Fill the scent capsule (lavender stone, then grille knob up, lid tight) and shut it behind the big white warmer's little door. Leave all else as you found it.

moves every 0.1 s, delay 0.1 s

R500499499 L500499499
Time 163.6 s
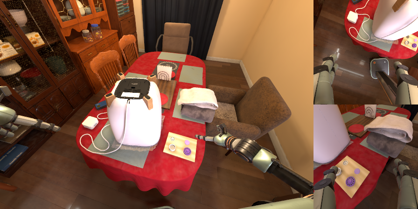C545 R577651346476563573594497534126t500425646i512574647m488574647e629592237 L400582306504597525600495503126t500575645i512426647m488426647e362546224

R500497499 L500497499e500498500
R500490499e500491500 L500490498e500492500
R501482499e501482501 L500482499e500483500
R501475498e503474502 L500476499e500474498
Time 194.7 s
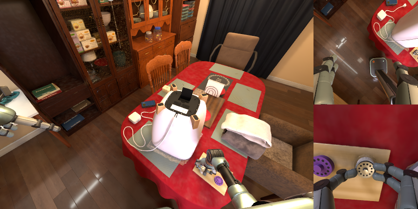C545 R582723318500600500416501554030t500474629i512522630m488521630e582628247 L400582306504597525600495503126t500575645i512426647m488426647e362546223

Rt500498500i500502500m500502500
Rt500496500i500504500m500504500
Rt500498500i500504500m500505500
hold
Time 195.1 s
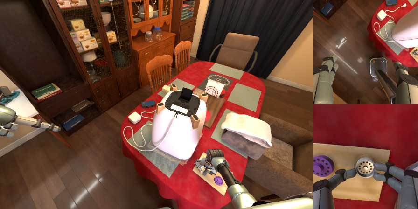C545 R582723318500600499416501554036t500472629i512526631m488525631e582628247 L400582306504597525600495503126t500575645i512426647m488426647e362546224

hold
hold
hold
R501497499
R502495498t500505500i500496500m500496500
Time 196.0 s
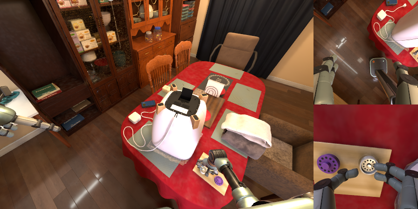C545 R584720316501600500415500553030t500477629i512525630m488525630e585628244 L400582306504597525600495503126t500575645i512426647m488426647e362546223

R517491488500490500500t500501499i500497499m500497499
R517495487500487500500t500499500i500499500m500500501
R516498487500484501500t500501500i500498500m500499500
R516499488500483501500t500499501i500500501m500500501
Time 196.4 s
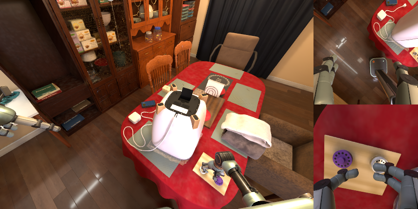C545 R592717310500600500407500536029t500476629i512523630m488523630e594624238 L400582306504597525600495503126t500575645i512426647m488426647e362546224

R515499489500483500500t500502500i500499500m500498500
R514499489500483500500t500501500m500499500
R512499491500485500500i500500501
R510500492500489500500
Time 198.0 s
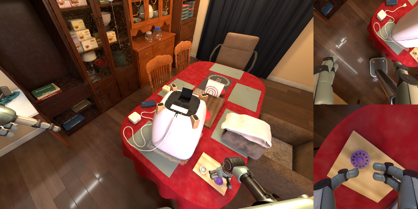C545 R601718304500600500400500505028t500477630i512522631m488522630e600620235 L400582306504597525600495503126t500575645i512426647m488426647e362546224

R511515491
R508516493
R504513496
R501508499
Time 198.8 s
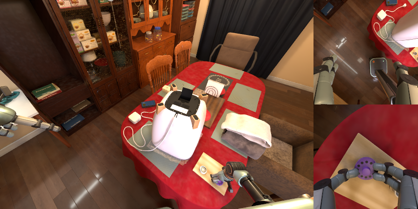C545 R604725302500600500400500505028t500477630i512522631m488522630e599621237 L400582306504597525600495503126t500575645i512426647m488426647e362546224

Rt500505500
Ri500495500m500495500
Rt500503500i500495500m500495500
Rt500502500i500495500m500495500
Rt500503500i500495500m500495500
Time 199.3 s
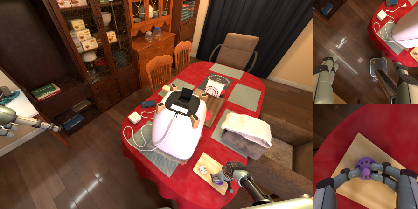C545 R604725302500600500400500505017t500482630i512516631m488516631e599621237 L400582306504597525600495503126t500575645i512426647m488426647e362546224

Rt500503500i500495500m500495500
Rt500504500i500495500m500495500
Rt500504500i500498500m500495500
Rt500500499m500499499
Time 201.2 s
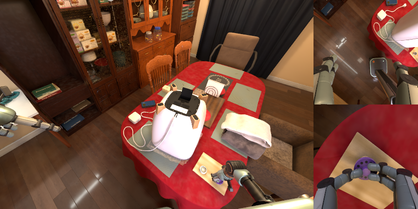C545 R601721303500600501400500503009t500486629i512512631m488512631e599621235 L400582306504597525600495503126t500575645i512426647m488426647e362546224

R485490511500490500500
R484494512500486500500
R483497513500484500500
R483499512500483500500
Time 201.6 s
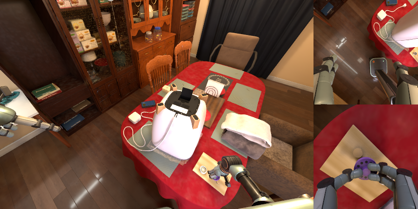C545 R595717308500600501401500486009t500486629i512512631m488512631e596623237 L400582306504597525600495503126t500575645i512426647m488426647e362546224

R483499512500482500500
R483500512500482500500
R483500512500482500500
R484499512500483500500t500505499i500494497m500494497
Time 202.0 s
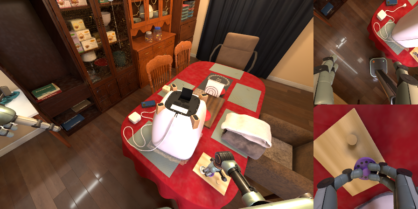C545 R588717314500600500408500461009t500486629i512512631m488512631e589626242 L400582306504597525600495503126t500575645i512426647m488426647e362546224

R485499511500484500500
R487499510500486500500
R489500507500488500500
R493499505500492500500
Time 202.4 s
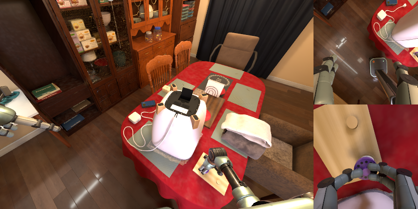C545 R582717318500600500419500441009t500486629i512511631m488511631e584628245 L400582306504597525600495503126t500575645i512426647m488426647e362546223

R496499502500495500500
R499499501
R500500500
hold
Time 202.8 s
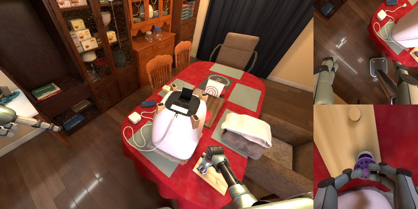C545 R580717319500600500423500436008t500486629i512511631m488511631e583628246 L400582306504597525600495503126t500575645i512426647m488426647e362546224

hold
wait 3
R503502495502500501500
R505505492504500502500
R506506491
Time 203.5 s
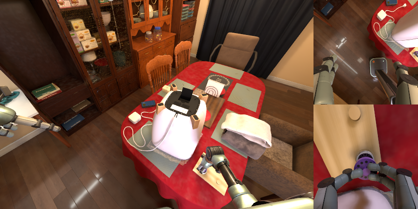C545 R581718318500600502423501436009t500486629i512511631m488511631e584628244 L400582306504597525600495503126t500575645i512426647m488426647e362546223

R505506494502500501500
R502505498
R501503500
R500501502498500501500
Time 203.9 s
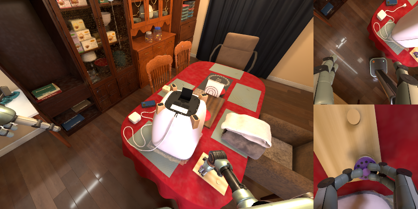C545 R582720317498600504423501436009t500486629i512511631m488511631e585628243 L400582306504597525600495503126t500575645i512426647m488426647e362546224

R501500501496500502500
R501500501495500502500
R501502500495500501500
R500503499499500498500
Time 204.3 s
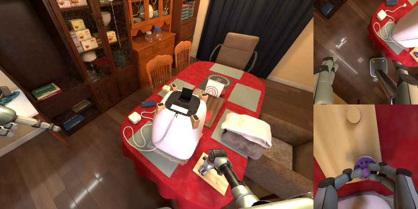C545 R582721318496600499423496436009t500486629i512511631m488511631e584628247 L400582306504597525600495503126t500575645i512426647m488426647e362546223

R500502498502500496500
R500501498503500497500
hold
hold
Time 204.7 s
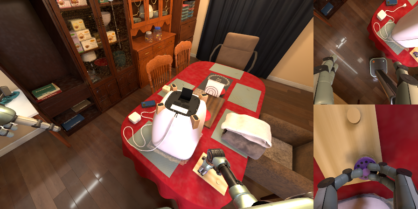C545 R582722318500600500423500436009t500486630i512511631m488511631e583628246 L400582306504597525600495503126t500575645i512426647m488426647e362546224

hold
hold
R501502499t500507496i500492495m500492495
R501504499t500508495i500491494m500491494
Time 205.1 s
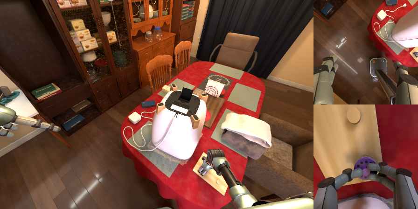C545 R582722318500600500423500436009t500485630i512511631m488511631e583628246 L400582306504597525600495503126t500575645i512426647m488426647e362546224

R501506499i500491495
R501506499
R501507500500509500500i500492496m500492496
R501507500500524500500
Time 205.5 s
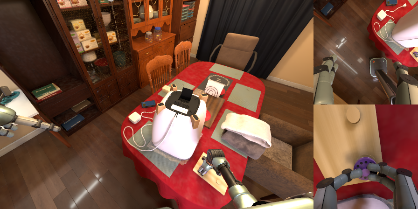C545 R582723318500600501422500437009t500485629i512511629m488511630e583628248 L400583307504597525600495503126t500575645i512426647m488426647e362546224

R501507499500536500500t500510495i500492497m500492497
R501508499500540501500
R501508499499540501500
R501508499499542500500
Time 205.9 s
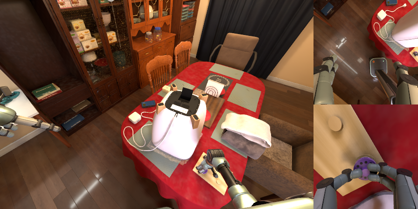C545 R582723319500600501402500482009t500485628i512511629m488511629e583628248 L400583307504597525600495503126t500575645i512426647m488426647e362546224

R501508499499541500500
R501508499500542500500
R501508499500541500500
R501508498500542500500
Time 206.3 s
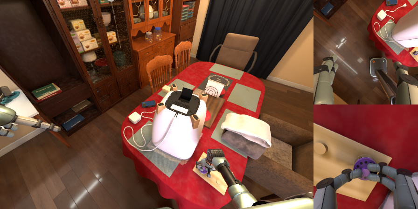C545 R582723319500600501408500540009t500485628i512511629m488511629e583628248 L400582307504597525600495503126t500575645i512426647m488426647e362546224

R501508498499541501500
R501508498499540501500
R501508498499541501500
R501508498499541500500
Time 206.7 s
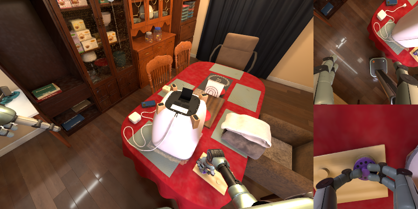C545 R582723319500600501444499583009t500485628i512511629m488511629e583628248 L400582307504597525600495503126t500575645i512426647m488426647e362546224

R501508498499542500500
R501508498500542500500
R501509498500542501500
R501508498499541501500
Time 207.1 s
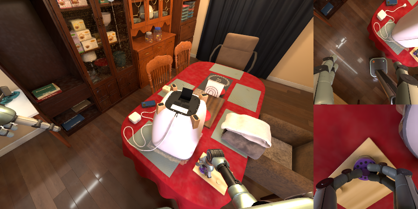C545 R582723319500600501500499600009t500485628i512511629m488511629e583628248 L400582307504597525600495503126t500575645i512426647m488426647e362546224

R501508498499541501500
R501509498499541501500
R501508498499542501500
R501508498499542500500
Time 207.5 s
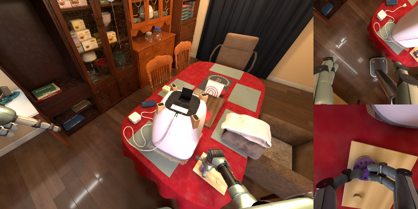C545 R582723319500600501549499587009t500485628i512511629m488511629e583628248 L400582307504597525600495503126t500575645i512426647m488426647e362546224

R501508498499541500500
R501508498500541501500
R501509498500541501500
R501508499499542501500
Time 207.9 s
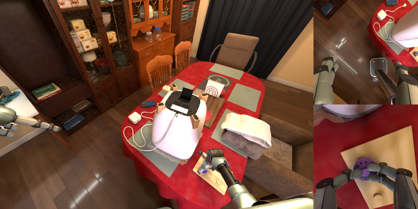C545 R582723319500600501592499539009t500485628i512511629m488511629e583628248 L400582307504597525600495503126t500575645i512426647m488426647e362546224

R501508499499541501500
R501508499500540501500
R501509499500541501500
R501508499499541501500
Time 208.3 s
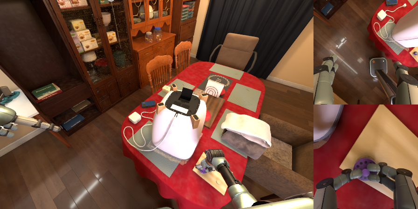C545 R582723319500600501599500489009t500485628i512511629m488511629e583628248 L400582307504597525600495503126t500575645i512426647m488426647e362546224

R501508499499541501500
R501508499500541501500
R501508499500542501500
R501508499500541501500
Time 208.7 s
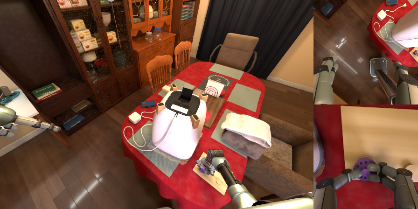C545 R582723319500600501572500430009t500485628i512511629m488511629e583628248 L400582307504597525600495503126t500575645i512426647m488426647e362546224

R501508499500540501500
R501508499500533500500
R501508499500519500500
hold
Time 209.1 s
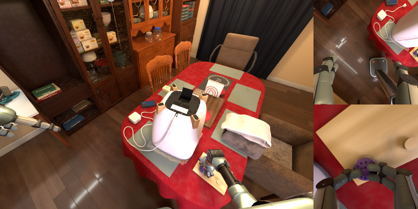C545 R582723319501600501529500404009t500485628i512511629m488511629e583628248 L400582307504597525600495503126t500575645i512426647m488426647e362546224

R501508499500501501500
hold
hold
R501499500t500506498i500496499m500496499
R501497499500497500500t500501500i500499500m500499500
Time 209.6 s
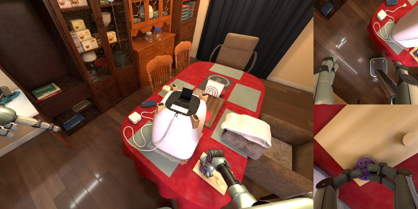C545 R582723319500600501527501404009t500485628i512511629m488511629e583628248 L400582307504597525600495503126t500575645i512426647m488426647e362546224

R501499499500478500500t500498500i500501500m500501500
R501499499500458500500t500497499i500502499m500502499
R500499499500448500500i500502499m500502499
R500499499500446500500
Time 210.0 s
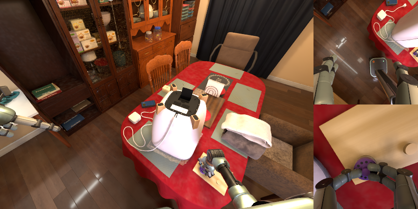C545 R582723317500600500562500422012t500483628i512512630m488512629e583628246 L400582306504597525600495503126t500575645i512426647m488426647e362546223

R500499499500444500500t500500501i500503501m500503501
R501499500501445500500i500503501m500503501
R501500500500445501500
R501500499500445500500t500500501
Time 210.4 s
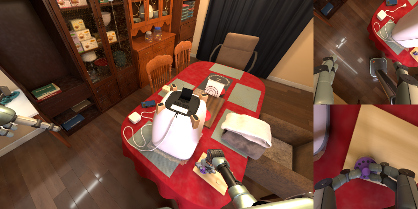C545 R582722318500600500598500480015t500482628i512515630m488515630e583628246 L400582306504597525600495503126t500575645i512426647m488426647e362546224

R501500499500445500500
R500500498500445500500
R500499500500444500500
R500499499501445500500
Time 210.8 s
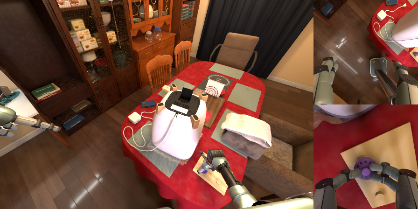C545 R582723317500600500583500556016t500482629i512516630m488516630e583628246 L400582306504597525600495503126t500575645i512426647m488426647e362546223

R501500500501446500500
R501500499500446500500
R501499500500444500500
R501500499500445500500
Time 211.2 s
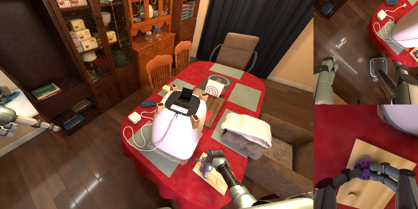C545 R582723317500600500508500600016t500482629i512516630m488516630e583628246 L400582306504597525600495503126t500575645i512426647m488426647e362546224

R501500499500446500500
R500500499500445500500
R500499499500445500500
R500499499500445500500
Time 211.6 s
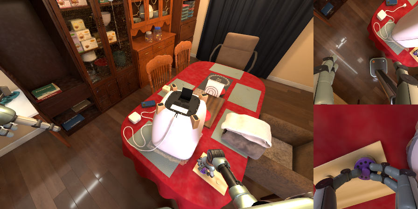C545 R582723317500600500435500576016t500482629i512516630m488516630e583628246 L400582306504597525600495503126t500575645i512426647m488426647e362546224

R501500499500444500500
R501500500501444500500
R501499500501445500500
R501499499500445500500
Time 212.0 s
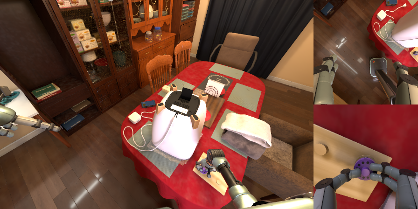C545 R582723318499600500400499506016t500482629i512516630m488516630e583628246 L400582306504597525600495503126t500575645i512426647m488426647e362546224

R500500499500446499500
R500500500501448500500
R500501499500467500500
R501502499
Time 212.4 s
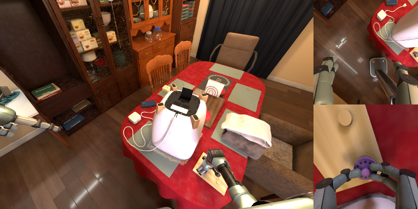C545 R582723318500600500419500442016t500482629i512516630m488516630e583628246 L400582306504597525600495503126t500575645i512426647m488426647e362546223

R500501499500498500500
R500501499i500501501m500501501
hold
Rt500504501i500497501m500497501
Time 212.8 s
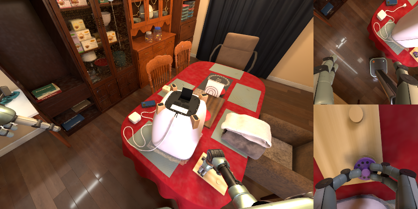C545 R582723318500600500426500433016t500483629i512516630m488516630e583628247 L400582306504597525600495503126t500575645i512426647m488426647e362546224

Rt500505501i500496501m500496501
Ri500495500m500495500
Rt500499500i500495500m500495500
Ri500495500m500498500
Rt500501499i500499499m500499499
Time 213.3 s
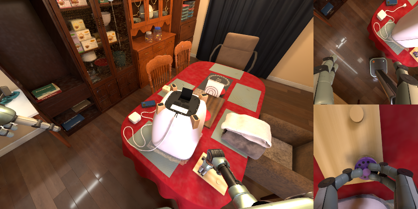C545 R582723318500600500426500433010t500485630i512512631m488512631e583628247 L400582306504597525600495503126t500575645i512426647m488426647e362546224

Rt500505498i500499499m500498499
Rt500508496i500497498m500497498
Rm500496498
Ri500495498m500495498
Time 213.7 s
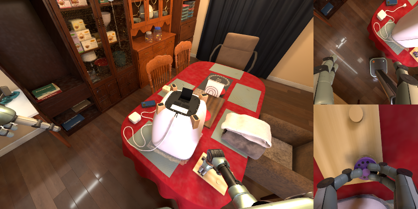C545 R582723318500600500426500433009t500486629i512512630m488512630e583628247 L400582306504597525600495503126t500575645i512426647m488426647e362546224

Rt500506497
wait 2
R501503499t500509496i500493497m500493497
R501506499t500510495i500492496m500492496
R501508498
R501511498
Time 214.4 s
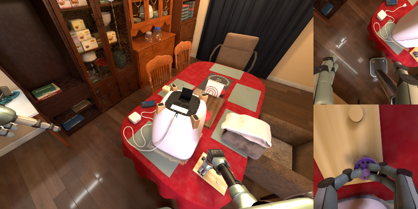C545 R582723319500600501426500433009t500486629i512512630m488512630e583628248 L400582307504597525600495503126t500575645i512426647m488426647e362546224

R501513498500510500500
R501515498500525500500
R501516498499537500500
R501516498499542501500
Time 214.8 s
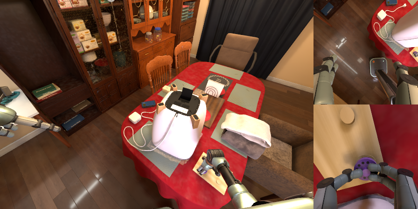C544 R583724320500600501410501457009t500486627i512512628m488512629e583628250 L400583307504597526600495503126t500575645i512426647m488426647e363546225

R501517498499543501500
R501517498499542501500
R501517498499542500500
R501517498499543500500
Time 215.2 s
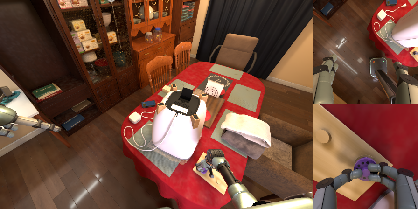C544 R583724320500600501400499507009t500485627i512512628m488512628e584628250 L400583307504597526600495503126t500575645i512426647m488426647e363546225

R501517498499542501500
R501517499499542501500
R501517499499542501500
R501517499498543501500
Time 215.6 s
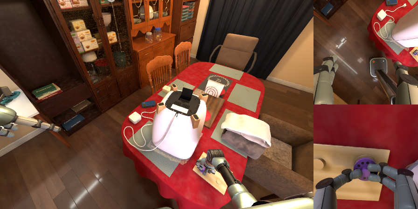C544 R583724320500600502421499561009t500485627i512512628m488512628e584628250 L400583307504597526600495503126t500575645i512426647m488426647e363546226

R501517498498543501500
R501517498499543501500
R501517498499542501500
R501517498499542501500
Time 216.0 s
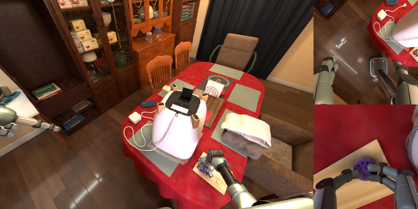C544 R583724320500600501477499597009t500485626i512511628m488512628e583628250 L400582307504597526600495503126t500575645i512426647m488426647e363546225

R501517498499541501500
R501517498499542501500
R501517498499543501500
R501517498499543501500
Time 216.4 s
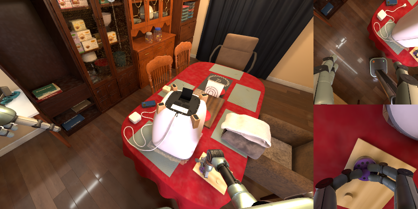C544 R583724320500600502534498594009t500485626i512511628m488512628e583629250 L400582307504597526600495503126t500575645i512426647m488426647e363546225

R501517498499542501500
R501517498499542501500
R501517498499542501500
R501517498499542501500
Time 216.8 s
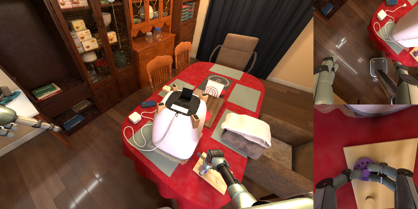C544 R583724320500600502581499559009t500485627i512511628m488512628e583629250 L400582307504597526600495503126t500575645i512426647m488426647e363546225

R501517498499542501500
R501517498499543501500
R501518498499542501500
R501517498499543501500
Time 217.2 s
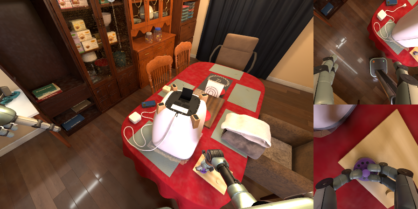C544 R583724320501600502600499504010t500485627i512511628m488512628e583629250 L400582307504597526600495503126t500575645i512426647m488426647e363546225

R501517498499542501500
R501517498499543501500
R501518498499543501500
R501518498499542502500
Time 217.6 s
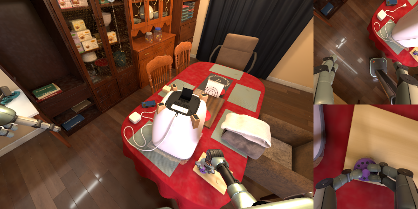C544 R583724320501600501585500448010t500485627i512511628m488512627e583629250 L400582307504597526600495503126t500575645i512426647m488426647e363546225

R502502502500498500500
hold
hold
hold
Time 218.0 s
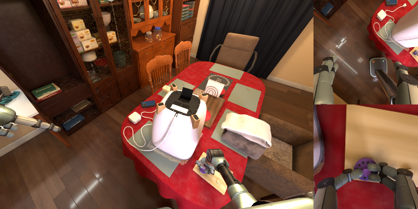C545 R582723319501600501586500450009t500486628i512512630m488512629e582628248 L400582306504597525600495503126t500575645i512426647m488426647e362546224

hold
R501503501
R501502500t500509496i500493497
R501497501t500508496m500493497
